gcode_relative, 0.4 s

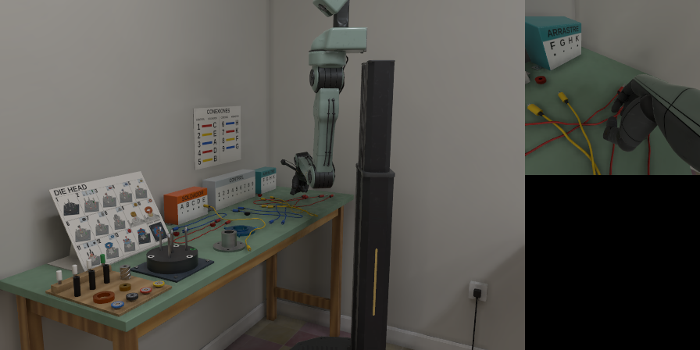R 205 -533 41, 31 -13 -94, -39 -92 0, 3, tips 22 40 129, 24 73 130, 8 52 90, -13 48 80. Base. Camera 193 1939 586, 7 -98 -18, -100 -7 0

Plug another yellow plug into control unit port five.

G91 G1 X3.7 Y-4.4 Z-4.5 A0.2 B-0.3 C15.1 S3.2
